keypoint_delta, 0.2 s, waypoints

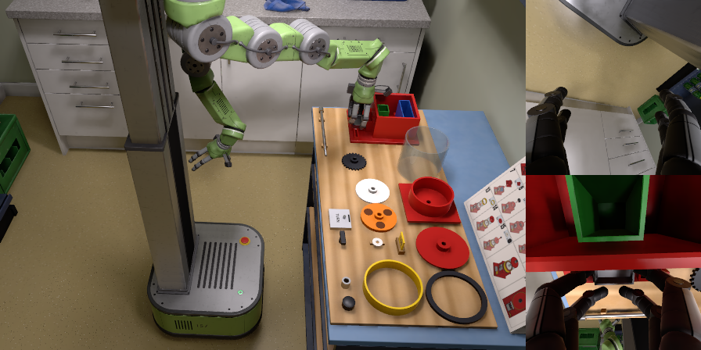R 331 1039 1344, -7 100 2, -6 1 -100, 54, tips 18 -34 146, 18 36 147, -18 16 143, -18 -16 142. L -197 1348 1454, -43 87 26, -82 -25 -51, 126, tips 18 74 147, 18 -74 147, -18 -74 147, -18 74 147. Base. Camera 1939, 1 70 71, 100 -1 0

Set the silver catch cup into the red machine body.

R501501500500500485501500515t500515497i500479496m500500499r500500500 L501500500499500500499500500 B500500500
